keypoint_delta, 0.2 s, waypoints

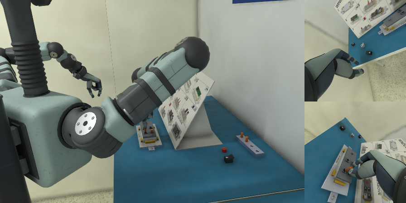R -52 437 913, 0 100 8, 11 -8 99, 0, tips 13 30 104, 14 46 106, 5 38 53, -8 36 46. L -292 367 1125, 0 100 0, -84 0 -55, 8, tips 13 -25 105, 13 -54 106, 5 -36 62, -8 -34 55. Base. Camera 517, -2 35 94, 100 6 0

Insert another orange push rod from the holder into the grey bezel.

R499506501501499499501499499t501509497i502490496m500500500r500500500 L500500500496500498503500503t500500500i500500500m500500500r500500500 B500500500
